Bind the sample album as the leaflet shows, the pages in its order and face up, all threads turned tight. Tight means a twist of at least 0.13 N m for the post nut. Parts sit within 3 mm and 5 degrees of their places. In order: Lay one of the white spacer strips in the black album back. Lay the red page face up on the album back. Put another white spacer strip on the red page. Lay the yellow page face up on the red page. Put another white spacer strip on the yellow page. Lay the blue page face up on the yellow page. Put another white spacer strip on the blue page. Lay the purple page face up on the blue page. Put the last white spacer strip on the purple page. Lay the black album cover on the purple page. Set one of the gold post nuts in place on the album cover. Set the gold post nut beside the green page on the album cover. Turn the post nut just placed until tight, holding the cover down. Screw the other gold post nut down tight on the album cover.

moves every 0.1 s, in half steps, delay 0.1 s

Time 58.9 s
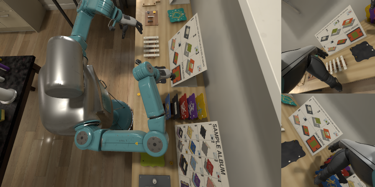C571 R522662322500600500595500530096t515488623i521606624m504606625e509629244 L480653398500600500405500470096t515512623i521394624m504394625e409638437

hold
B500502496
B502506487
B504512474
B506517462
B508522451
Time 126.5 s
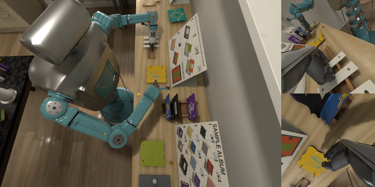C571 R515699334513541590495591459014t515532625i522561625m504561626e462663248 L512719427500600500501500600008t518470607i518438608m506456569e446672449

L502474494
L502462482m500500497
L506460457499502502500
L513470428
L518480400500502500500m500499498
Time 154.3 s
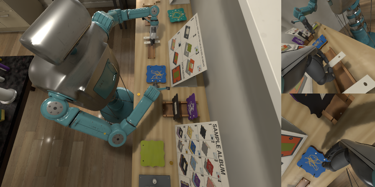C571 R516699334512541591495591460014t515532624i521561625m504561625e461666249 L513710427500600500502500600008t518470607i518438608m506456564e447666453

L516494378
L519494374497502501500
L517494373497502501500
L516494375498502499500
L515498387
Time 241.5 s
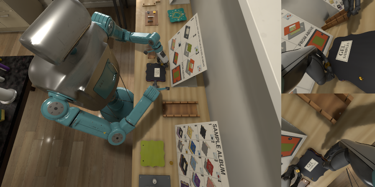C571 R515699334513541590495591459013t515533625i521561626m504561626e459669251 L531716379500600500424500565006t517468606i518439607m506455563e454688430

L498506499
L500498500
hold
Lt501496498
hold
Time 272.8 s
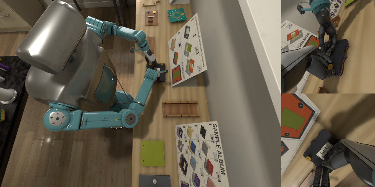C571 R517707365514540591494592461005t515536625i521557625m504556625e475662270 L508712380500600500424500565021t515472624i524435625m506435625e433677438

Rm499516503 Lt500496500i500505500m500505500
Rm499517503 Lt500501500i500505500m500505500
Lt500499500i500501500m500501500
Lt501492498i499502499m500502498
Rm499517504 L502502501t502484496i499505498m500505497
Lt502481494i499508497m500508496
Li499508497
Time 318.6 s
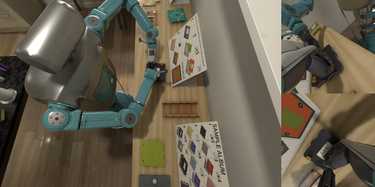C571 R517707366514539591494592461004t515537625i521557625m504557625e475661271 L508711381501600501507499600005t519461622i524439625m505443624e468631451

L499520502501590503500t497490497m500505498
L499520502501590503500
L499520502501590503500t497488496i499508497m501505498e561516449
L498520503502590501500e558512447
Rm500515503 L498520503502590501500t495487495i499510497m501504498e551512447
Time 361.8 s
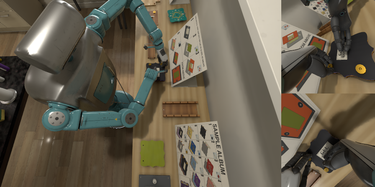C571 R516707366514539591494592461005t515537624i521557625m504557626e475661271 L529712380500600501444500583012t516466624i524440625m507439625e475629447

L503502499500570500500e517532485
L503502499499584502500
Rm499516502 L501502498499594502500
L501502498500604500500
L501500498500610500500
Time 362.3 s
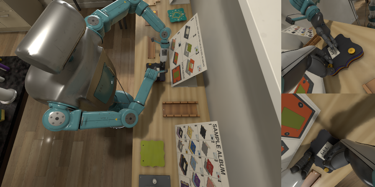C571 R517707366514539591494592461005t515537624i521557625m504557626e475661271 L530712380500600500508500600012t516466624i524440625m506439625e482635441

L501502498502612501500
Rm500517503 L499502497502612501500t500482494i498507498e562508418
L499500497502610501500
L498500499502610501500e547492423
L498502499502612501500
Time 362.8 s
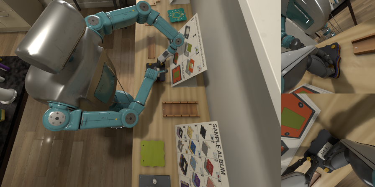C571 R517707366514539591494592461005t515537624i521557625m504557625e475661271 L530712380501600499588500548012t516467625i524441625m506440625e497639422

L501502498503602499500t500490497i500503499m500503499
L500500500503586499500t500499500i500499500m500499500e519490462
L500500500503544499500t500501500i500499500
L500502500502488501500t499501500i500498500m500498500
L502502501502440501500t499501499i500498500m500497500
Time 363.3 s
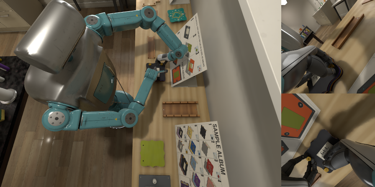C571 R517707366514539591494592461005t515537624i521557625m504557625e475661271 L530711380500600499596500473015t517470625i524440625m506439625e504637410

L502502504501408498500t499501499i500497500m500496500
L502504504501394498500i500498500m500498500e471502560
L502502504500390500500
L502502501500390500500
L502502501500390500500e447490580
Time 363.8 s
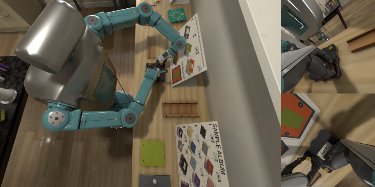C571 R516707366514539591494592461005t515537624i521557625m504557625e475661271 L529711380500600500587499549021t516472625i524437625m507436625e498638422

L503502502498390499500
L503502502498388499500i500499500
L501502503498394499500m500499500
L501502503498402499500t499499500e444476550
L502502501498410499500i500499500
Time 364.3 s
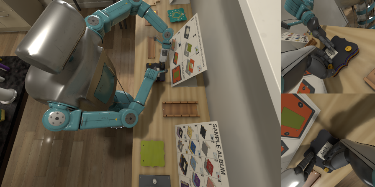C571 R516707366514539591494592461005t515537624i521557625m504557625e475661271 L529712380500600501507499600021t516472624i524436625m507436625e482635441

L503500499498424499500
L501500498498436499500
L501502498498442499500
L501502498497442501500e481508511
L500502500499438502500
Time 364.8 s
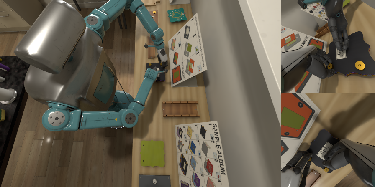C571 R516707366514539591494592461005t515537624i521557625m504557625e475661271 L529712380500600501443499582021t515471624i524435625m507435625e474631447

L502502501500434500500e485528505
L504500500501432498500t500498500i500501500m500499500e491536499
Rm499517504 L506502502498432499500t500495500i500504500
L506500502498436499500t500495500
Rm499517503 L504500500499458497500t500495500i500504500
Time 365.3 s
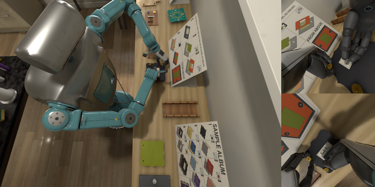C571 R516707366514539591494592461005t515537624i521557625m504557626e475661271 L529712380500600500407500536019t515469624i524436625m507434625e471638448

Lt500498499i499500500m500501500
L502502501500496500500t501491497i499503499m500504499
Rm499516502 Lt502486495i499505498m500506498
Rm499516502
L504502500502514501500t501487496i499507498m499504499
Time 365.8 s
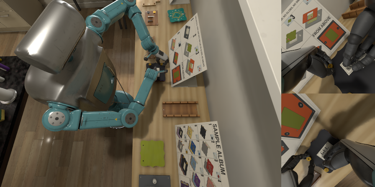C571 R517707366514539591494592461005t515537624i521557625m504557626e475661271 L529711380501600500402501518014t515466624i524438625m507436624e473640446

L504502500502538501500
Rm500516503 L504502500499558502500t501486496m500504499
L502502501499566502500t501484495i499507498m500505498
L502502501500566500500t501483494i499508497
L503502499500564500500i499509497m500506497
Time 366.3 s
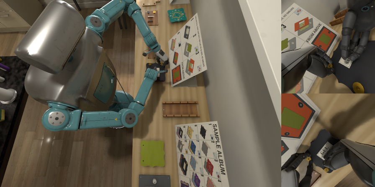C571 R517707366514539591494592461005t515537624i521557625m504557625e475661271 L529712380500600501414499551012t515465624i524439625m506437624e471637448

L504502500499562502500
L504502500500562500500m500507498
L503502499500562500500e522496488
L503502499500568500500
L503502499499580502500
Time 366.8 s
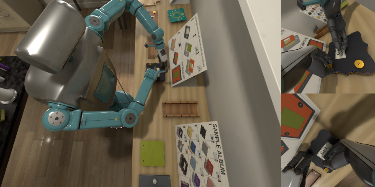C571 R516707366514539591494592461005t515537624i521557625m504557625e475661271 L529712380500600501455499589012t515465624i524440625m507437624e473634447

L503502499499590502500
L502502497499600502500e559518448
L502502497500608500500
L499502497502612501500
L499502497502612501500
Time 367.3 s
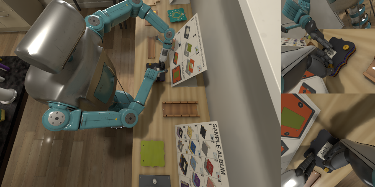C571 R516707366514539591494592461005t515537624i521557625m504557625e475661271 L530712380501600500536500593012t515466624i524440625m506438624e486639436

L499502497502612501500e563504417
Rm499516502 L499502497503612502500
L499502497503612502500
L498502499503608502500t502486496i499505499m500503499
L498502499502594501500t500495499i499502500m500501500e522492457
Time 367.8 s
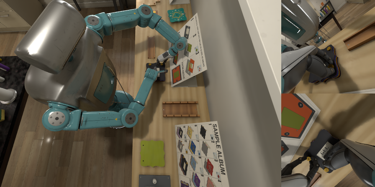C571 R517707366514539591494592461005t515537624i521557625m504556625e475661271 L530712380501600499598500520012t515467624i524441625m506439624e500640417

L498502499502570501500t499500500i500499500m500499500
Rm500517504 L497502501503516499500t499501500m500498500
L499502502503462499500t499501499i500498499m500497500
L499502502502422501500m500498500
L501504503502400501500m500501500e475504546
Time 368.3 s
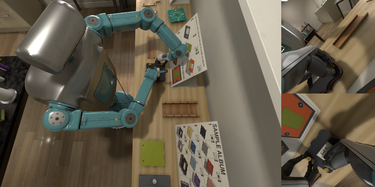C571 R517707366514539591494592461005t515537624i521557625m504557625e475661271 L530711379501600500599499485017t516470625i524439625m507437624e502640412

L502502504500392500500m500501500
L501502503500390500500
L501502503499388502500
L501502503499388502500e441488581
L502502504500390500500t500498500
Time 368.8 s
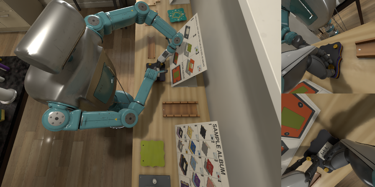C571 R516707366514539591494592461005t515537624i521557625m504557626e475661271 L529712379500600501569499572018t515471624i524438624m507437624e493641428

L502502501498392499500
Rm499515502 L502500501498396499500
L501502503498402499500
L502502501498414499500
L500502500498428499500t500501500e473480521
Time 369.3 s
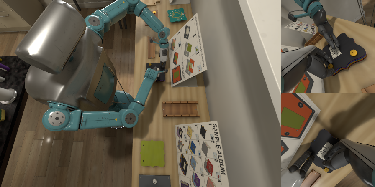C571 R517707366514539591494592461005t515537624i521557625m504557625e475661271 L530712380500600501480499598017t515469624i524438624m507437625e477636445

L500502500498436499500
L499502497497438501500e481502511
L501502498499434502500e480522509
Rm500516503 L502502501500432500500
L503502502501430498500t500498500i499499501m500499500e491532499
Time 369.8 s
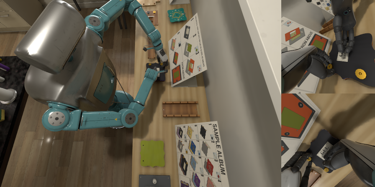C571 R517707366514539591494592461005t515537624i521557625m504557625e475661271 L529712379499600500427499569018t515470624i524437624m507436625e471635448

L504500500498430499500t500496500i499502501
L503500502498434499500
L504500500501458498500t500496500i500499500
L503502499500484500500t501497499i500501499m500501500
Lt501491497i499505498m500504499
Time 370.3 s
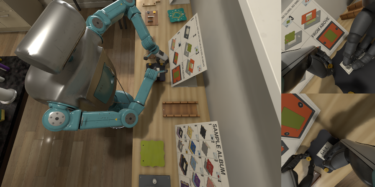C571 R516707366514539591494592461005t515537624i521557625m504557625e475661271 L529711380500600500402500520016t515468624i524438626m507435625e471642447

L503502502500500500500t501491497
Rm499516503 Lt501494498i500503499m500502499
Lt501492498i500504499m499503499
L504502500500512500500t501489497i499505499m499504499
L503502499500538500500
L502502501501558503500t501487496i499506499m500504499
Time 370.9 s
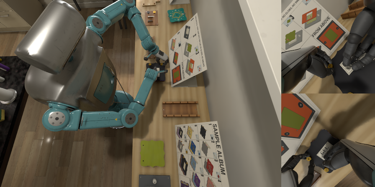C571 R517707366514539591494592461005t515537624i521557625m504557625e475661271 L529711380500600500402500522013t515467624i524439625m506437624e471642447

L502502501501568503500t501486495i499507498m500505498e496468510
L502504501499570502500t501485494i499508497m500506497e507464504
L502502501498568499500
Rm500516502 L504502500500564500500t501484495i499508498m500507498
L504502500500562500500i499508498m500507498e518492490
